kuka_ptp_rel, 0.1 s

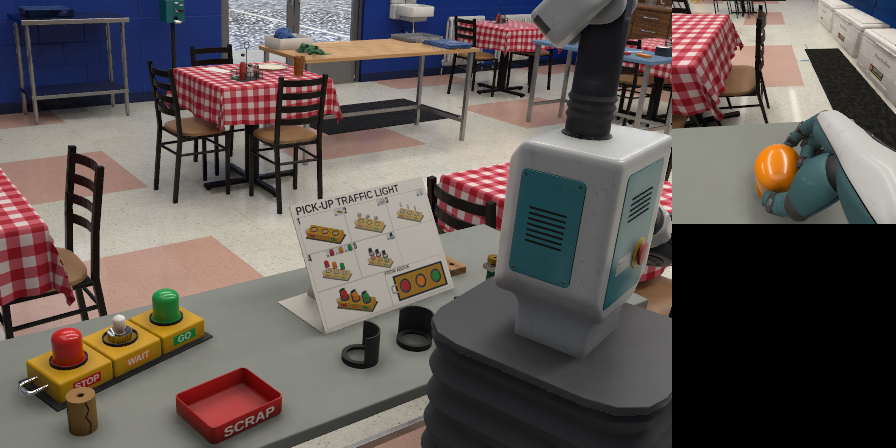R joints -13 52 61 2 -52 148, 257 -781 48, 46 -34 -82, -61 -80 0, 33, tips 15 14 125, 15 80 126, 6 44 72, -10 40 64, -21 39 58. Torso joints 450. Base. Camera -398 1005 854, 59 -72 -37, -76 -65 4

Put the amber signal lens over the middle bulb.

PTP_REL {A1 -1.47, A2 1.25, A3 1.92, A4 1.27, A5 -1.00, A6 0.62}
GRIP(18.4)
SET_thumb({thumb_x -0.1, thumb_y 3.7, thumb_z -1.2})
SET_index({index_x -0.1, index_y -3.8, index_z -1.3})
SET_middle({middle_x -0.3, middle_y 0.1, middle_z -2.2})
SET_ring({ring_x 0.0, ring_y 0.0, ring_z -1.6})
